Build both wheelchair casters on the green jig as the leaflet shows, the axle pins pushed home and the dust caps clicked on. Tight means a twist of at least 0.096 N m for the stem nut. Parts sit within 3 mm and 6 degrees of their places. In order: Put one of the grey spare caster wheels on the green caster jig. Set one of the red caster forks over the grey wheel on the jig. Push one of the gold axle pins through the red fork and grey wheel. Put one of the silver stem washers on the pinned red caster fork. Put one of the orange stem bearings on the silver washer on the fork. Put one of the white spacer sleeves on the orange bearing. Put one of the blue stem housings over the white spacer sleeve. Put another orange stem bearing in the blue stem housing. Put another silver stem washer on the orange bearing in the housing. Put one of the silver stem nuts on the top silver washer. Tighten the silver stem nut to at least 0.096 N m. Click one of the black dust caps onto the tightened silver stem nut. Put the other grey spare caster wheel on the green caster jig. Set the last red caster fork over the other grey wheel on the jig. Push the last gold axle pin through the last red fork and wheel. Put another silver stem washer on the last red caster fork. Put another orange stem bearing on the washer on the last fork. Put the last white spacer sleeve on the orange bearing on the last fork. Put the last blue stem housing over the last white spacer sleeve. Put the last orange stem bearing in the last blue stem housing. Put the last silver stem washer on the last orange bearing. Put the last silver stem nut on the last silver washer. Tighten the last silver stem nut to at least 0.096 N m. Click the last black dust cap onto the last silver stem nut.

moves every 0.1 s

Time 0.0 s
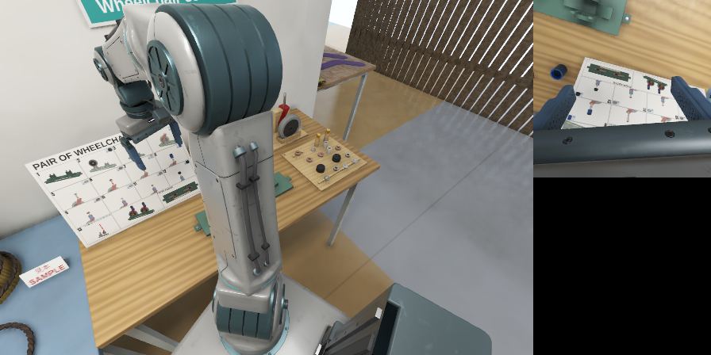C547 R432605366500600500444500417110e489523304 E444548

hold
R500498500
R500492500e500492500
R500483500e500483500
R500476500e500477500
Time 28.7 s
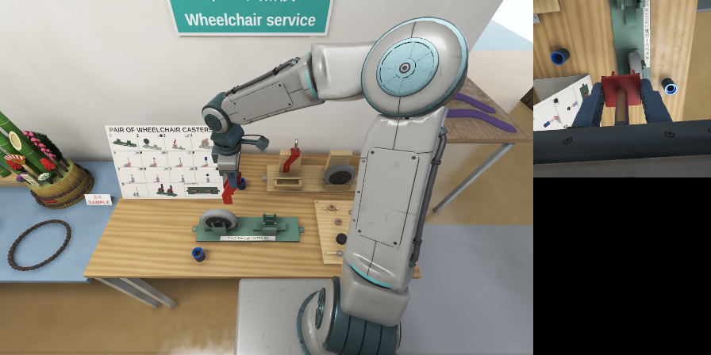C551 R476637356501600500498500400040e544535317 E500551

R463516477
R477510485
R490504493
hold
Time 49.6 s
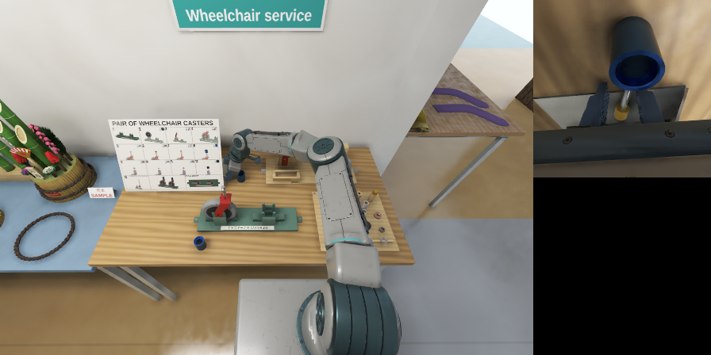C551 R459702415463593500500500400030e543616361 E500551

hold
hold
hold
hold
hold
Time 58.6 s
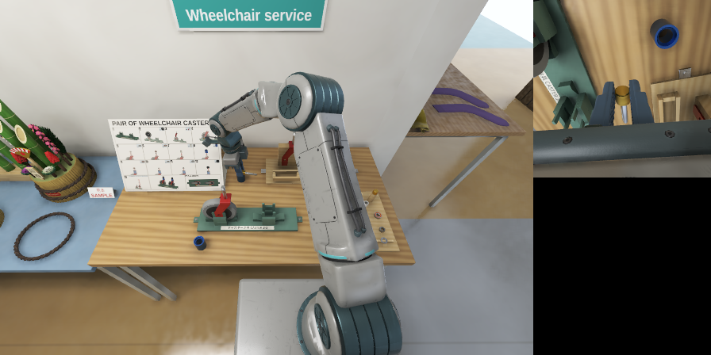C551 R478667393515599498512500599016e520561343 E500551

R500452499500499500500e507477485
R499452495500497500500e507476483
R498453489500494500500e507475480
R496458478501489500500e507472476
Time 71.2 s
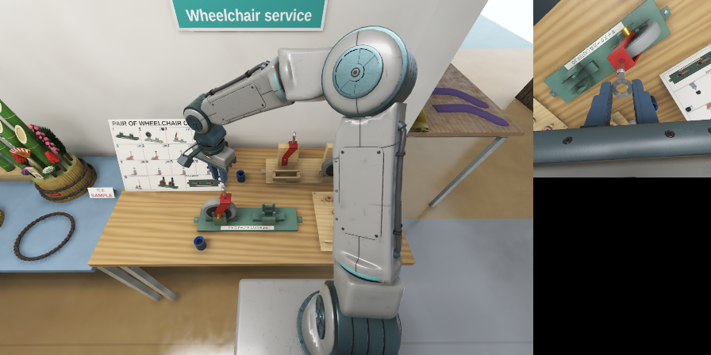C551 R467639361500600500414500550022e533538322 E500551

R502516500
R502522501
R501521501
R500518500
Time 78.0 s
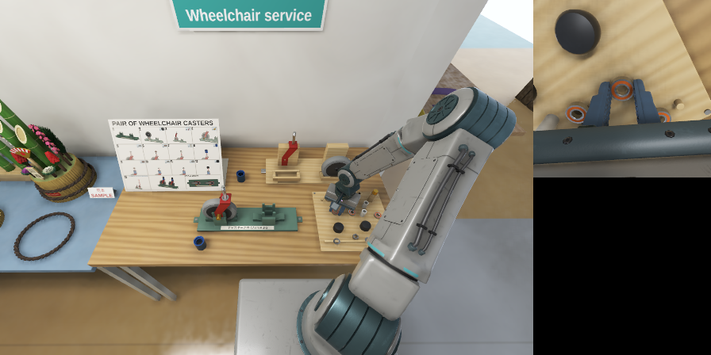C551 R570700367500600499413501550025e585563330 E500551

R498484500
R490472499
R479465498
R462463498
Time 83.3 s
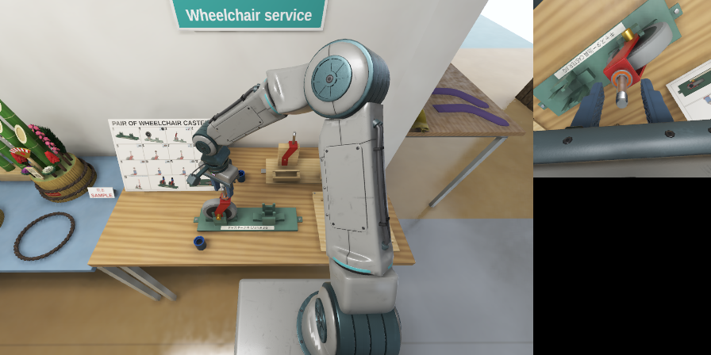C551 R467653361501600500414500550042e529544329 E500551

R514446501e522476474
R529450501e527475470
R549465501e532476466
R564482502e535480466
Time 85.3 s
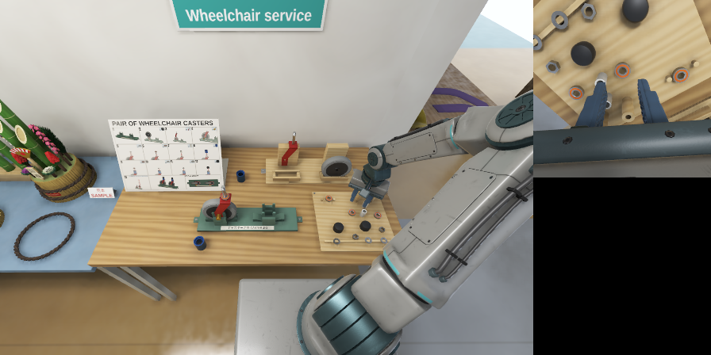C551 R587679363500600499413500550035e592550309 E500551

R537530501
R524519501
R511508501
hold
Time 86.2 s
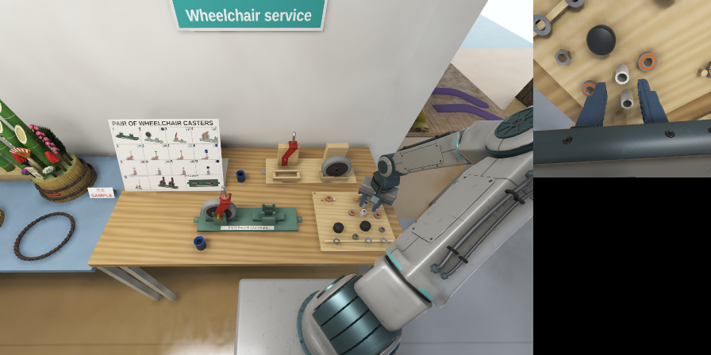C551 R595686363500600499413500550035e599557311 E500551

R500513500
R500522500
R500526500
R499522500
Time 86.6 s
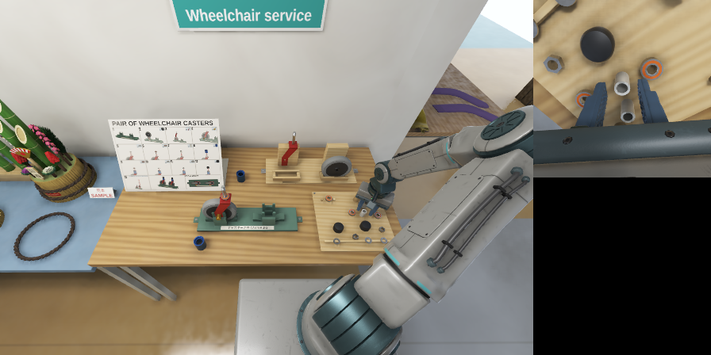C551 R595695363500600499413500550035e600562315 E500551

R500515500
hold
hold
R500500500
R500500500500500500465
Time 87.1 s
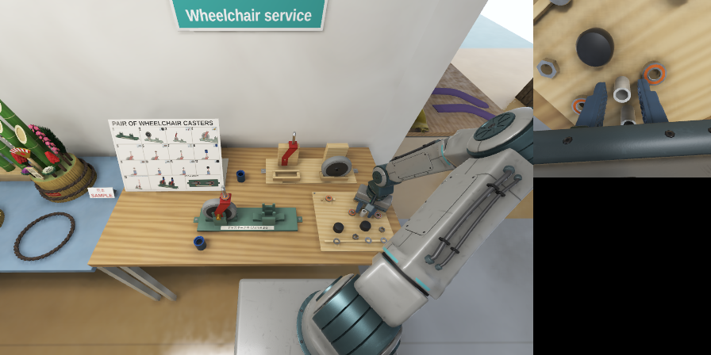C551 R595698363500600499413501550035e600564317 E500551

hold
hold
hold
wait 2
R499492500e501496494
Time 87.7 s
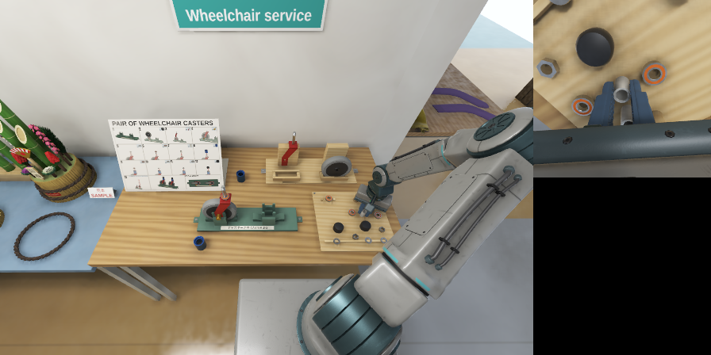C551 R595698363500600499413500550017e600564317 E500551

R497483500e499489490
R487472499e492479489
R474466499e483472491
R456466499e473470496
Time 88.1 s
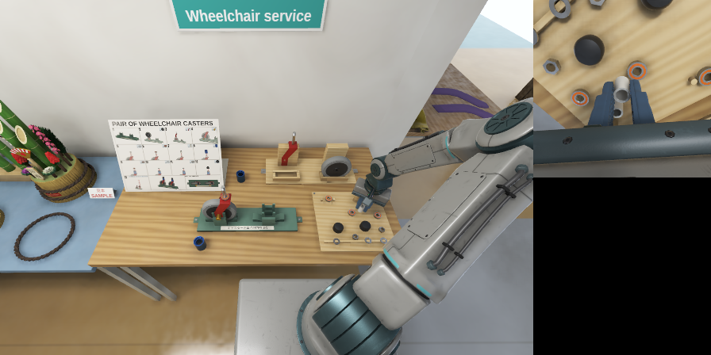C551 R589686363500600499414501550017e597557314 E500551

R442470498e466472502
R434473498e462473505
R433473498e462476504
R433474498e463479502
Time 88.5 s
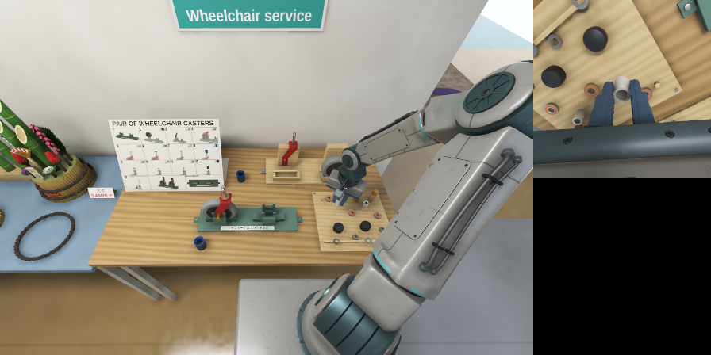C551 R563675363501600499413501550017e582546315 E500551

R434474497e464481501
R434474498e465483500
R434473498e466485500
R434474498e467488500
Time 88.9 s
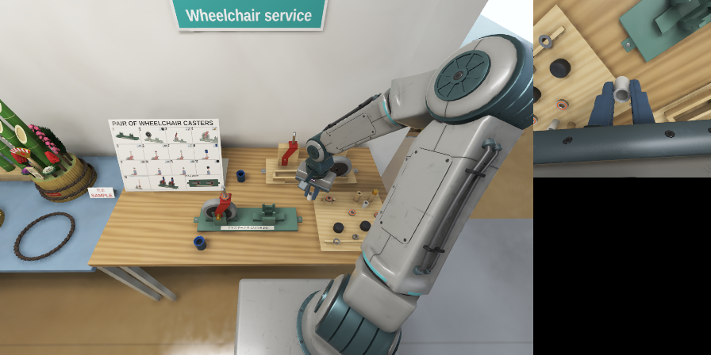C551 R536664362501600499414501550017e567539315 E500551

R434474498e468490500
R434474498e469492501
R434473498e470494502
R434474498e471496503
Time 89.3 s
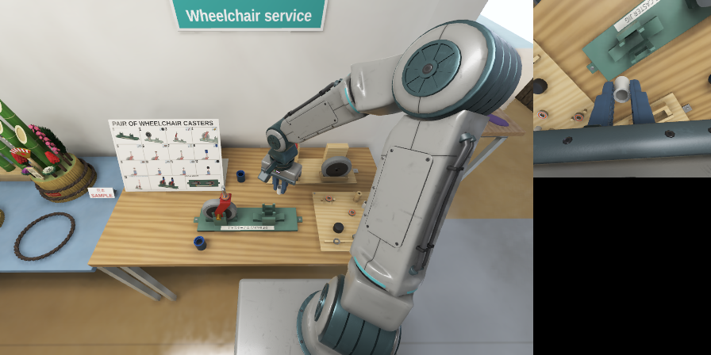C551 R509654362501600500414501550017e554535315 E500551

R434474499e472499505
R434474499e472501507
R435474498e471503508
R438475498e472505509
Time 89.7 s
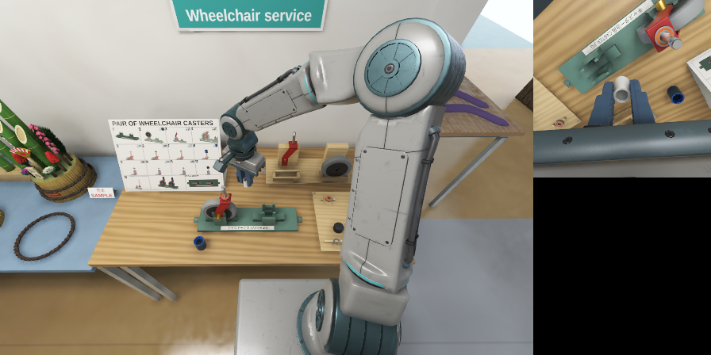C551 R483643361501600500414501550017e542535318 E500551

R444477498e474506509
R459483499
R474490499
R488496500
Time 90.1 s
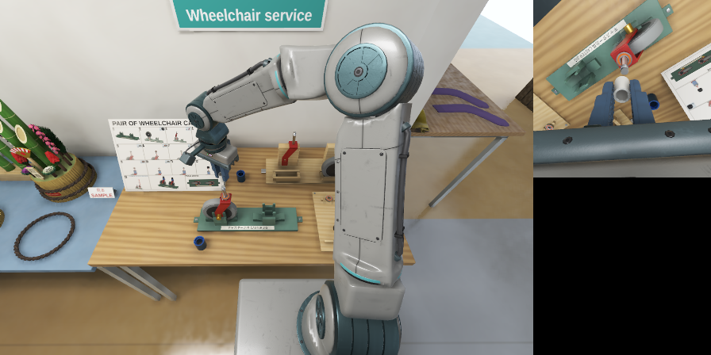C551 R468637361501600500414501550017e534537321 E500551

hold
hold
hold
hold
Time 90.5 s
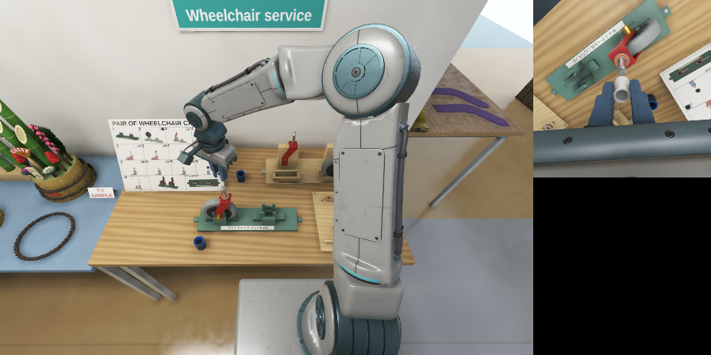C551 R467637361501600500414501550017e533537321 E500551

R501506500
R501513500
R501519500
R500519500
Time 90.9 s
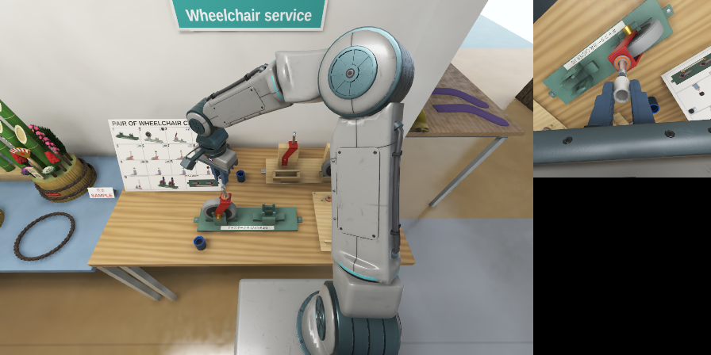C551 R468642361501600499414501550017e532538323 E500551

R500516500
R500513500
R500517500
R500523499e497510512
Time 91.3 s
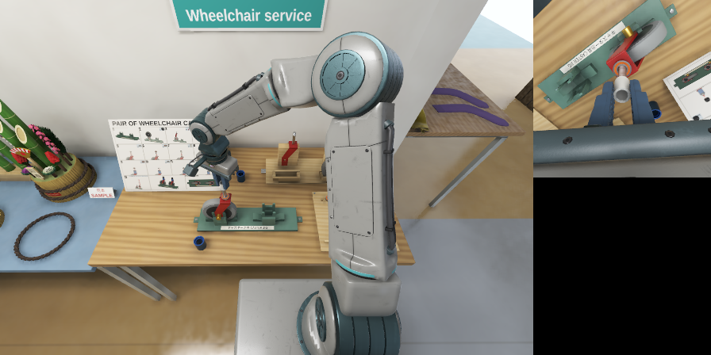C551 R467649361501600500414501550017e531541325 E500551

R500527500
R500525500
R500519500
R500512500
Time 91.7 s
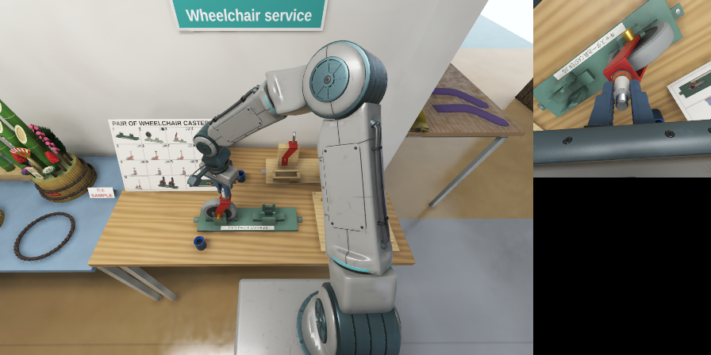C551 R467658361501600500413501550017e529545330 E500551

hold
hold
hold
R500501500500500500515
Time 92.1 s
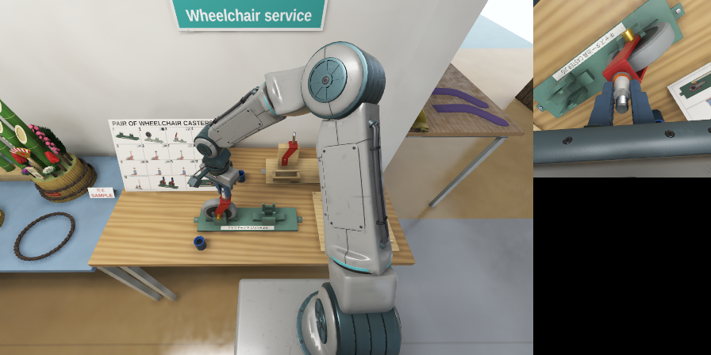C551 R467659361501600500413501550019e528545330 E500551

hold
hold
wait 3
R500492500
R501482500
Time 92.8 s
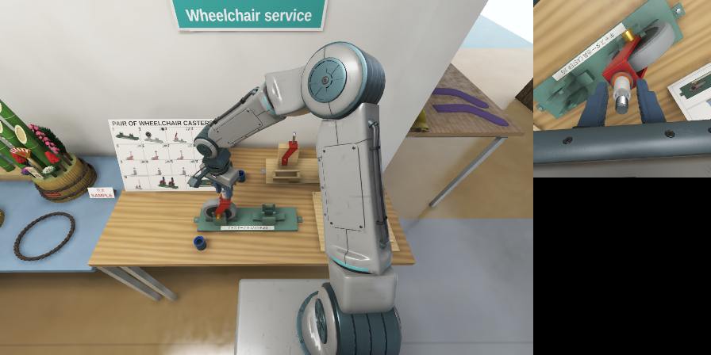C551 R467658361501600500413501550032e529545330 E500551

R501467503500501500500
R503461510500503500521
R507476530500506500500e510501503
R512501550500509500500e506519522
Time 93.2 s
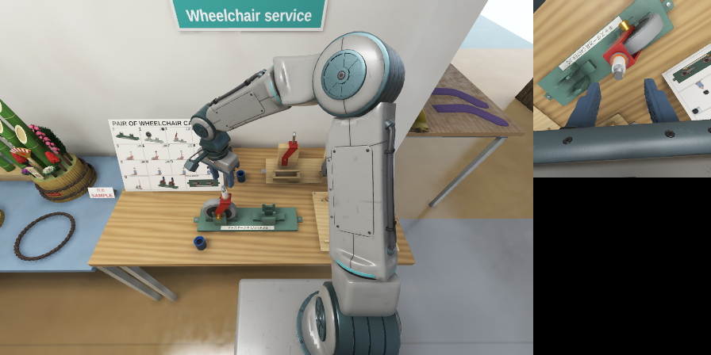C551 R468646367500600500416500553053e532541327 E500551

R511523563499508500500e500533535
R507531564500506500500e495540537
R505534562500504500500e492545537
R505536561501504500500e490548535
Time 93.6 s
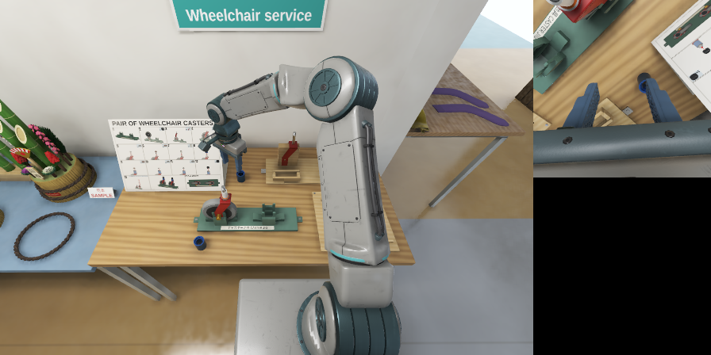C551 R472656391500600499421501561053e531556341 E500551

R504541555501503500500e489548531
R503546545501503500500e488548527
R502549530e488543521
R501547519e490536515
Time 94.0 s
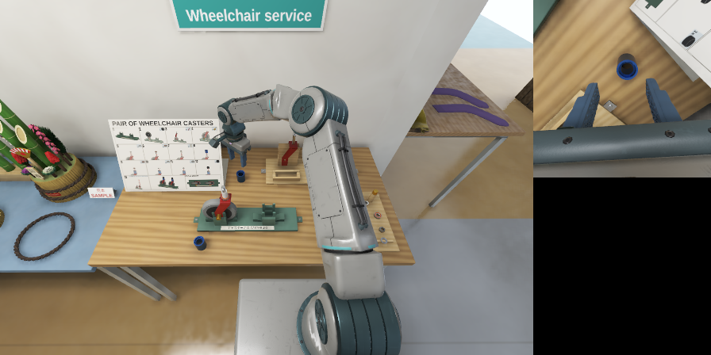C551 R474674409501600499424501564053e527576352 E500551

R500538509501500500500e494527510
R500526503
R500513500
hold
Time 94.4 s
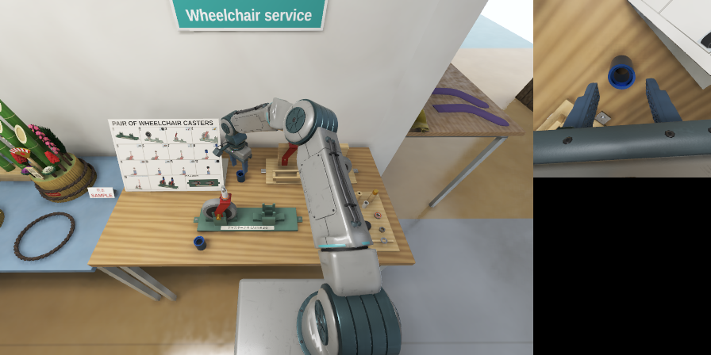C551 R474685412501600499424501564053e525583355 E500551

hold
hold
R500507500
R500515500
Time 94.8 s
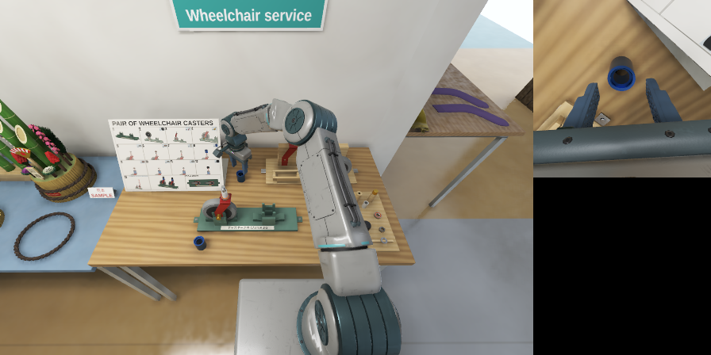C551 R474687412501600500424501564053e525584355 E500551

R500524500
R500528500
R501525500
R501517500
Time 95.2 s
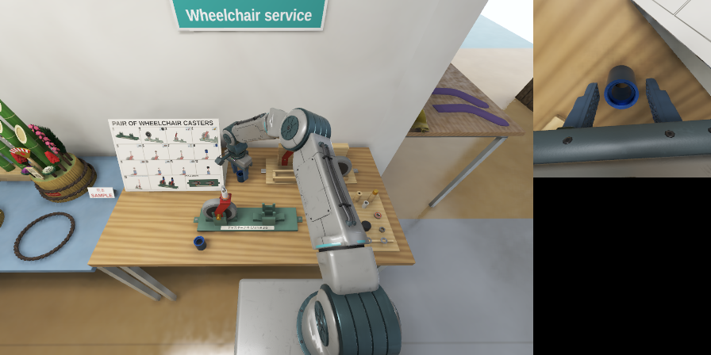C551 R474697411501600500424501564053e523590356 E500551

hold
R500502499
hold
R500500500500500500460
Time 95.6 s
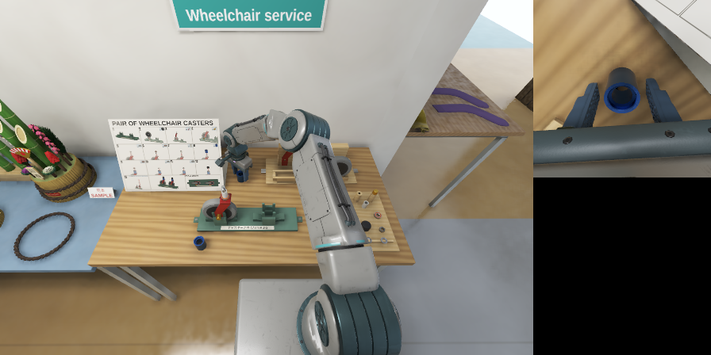C551 R474698411501600500424501564053e523591357 E500551

R500500500500500500460
R500500500500500500460
R500500500500500500490
R500500500500500500490
R500500500500500500490
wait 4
R500492500
R500482499
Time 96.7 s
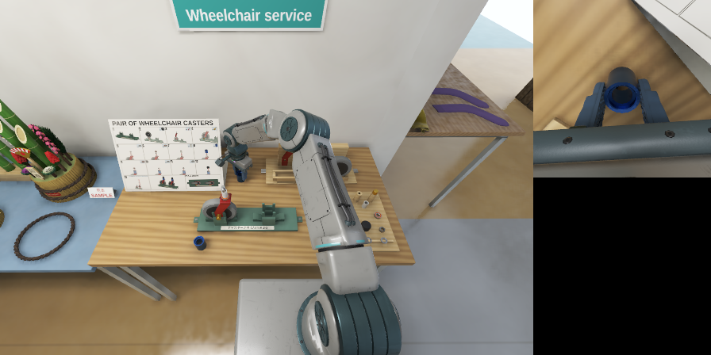C551 R474697411501600500424501564036e523590356 E500551

R500465496e508476494
R499452490e510467491
R498444480
R496442469
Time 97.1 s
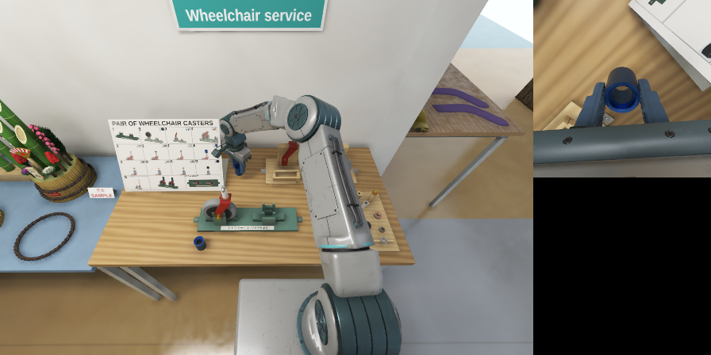C551 R473680408501600500424500564036e526578352 E500551

R496444459
R495446453e509449470
R494448451e509452468
R494447450e508455465
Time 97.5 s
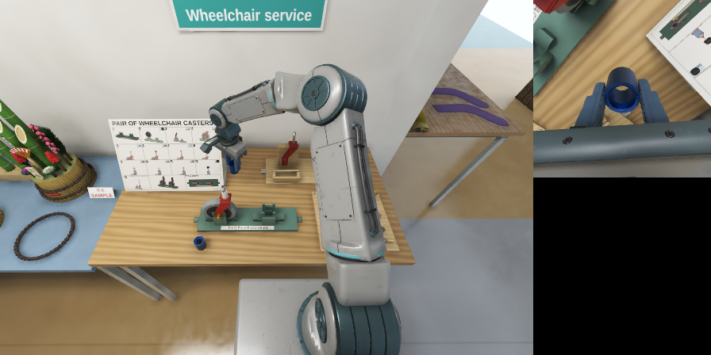C551 R471658390501600501424500565036e530556341 E500551

R494447450e507457462
R494448450e506460460
R494451453e505464460
R495456457e504470462
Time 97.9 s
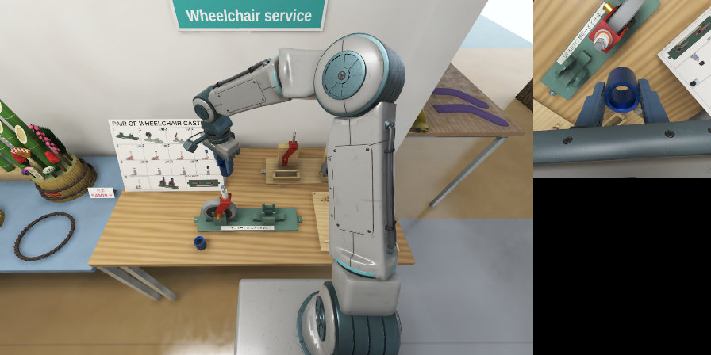C551 R469638371501600501424500565036e532540324 E500551

R496467469
R497479480
R498490491
hold
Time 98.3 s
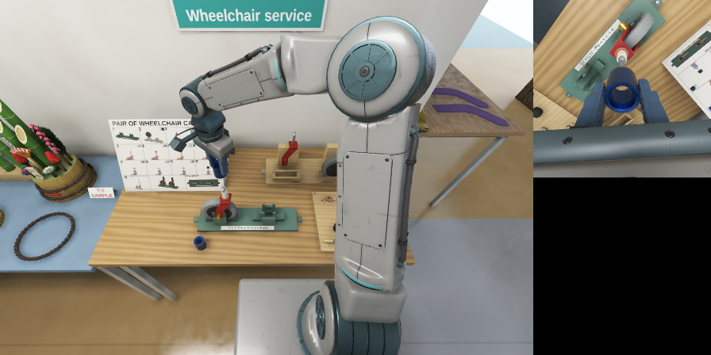C551 R467628361501600500424500565036e533533315 E500551

hold
hold
R500508500
R500517500
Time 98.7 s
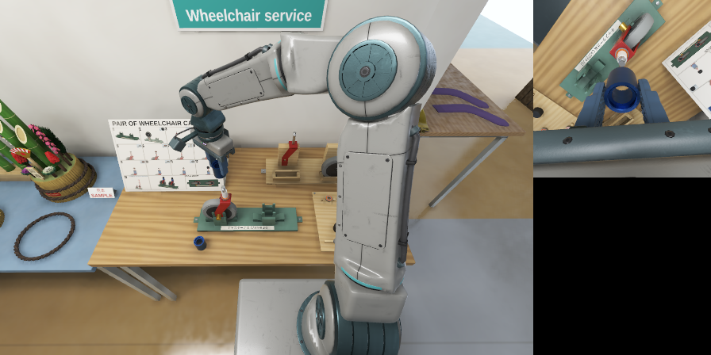C551 R467629361501600500424500565036e533534316 E500551

R500527500
R500531500
R499528499
R500522500
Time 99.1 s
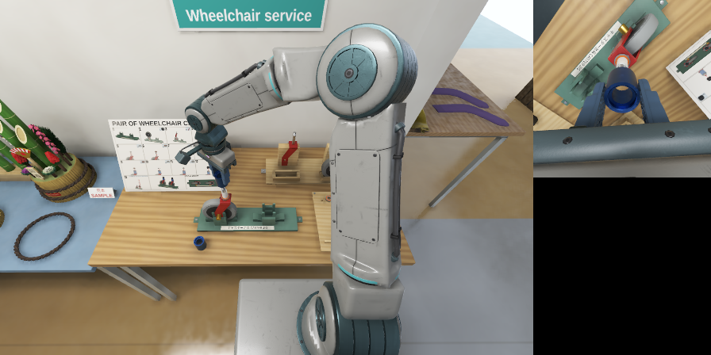C551 R467640361501600500424501565036e531537320 E500551

R500518500e499507510
R501517500
R500522500
R500528499
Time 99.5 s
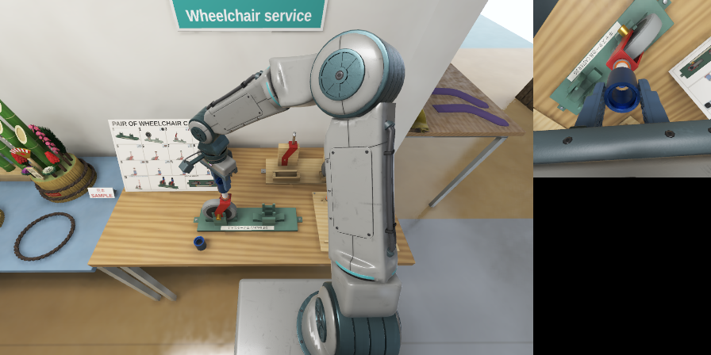C551 R467648361501600500424501565036e530540324 E500551

R499527499
R500522500
R500515500
R500510500
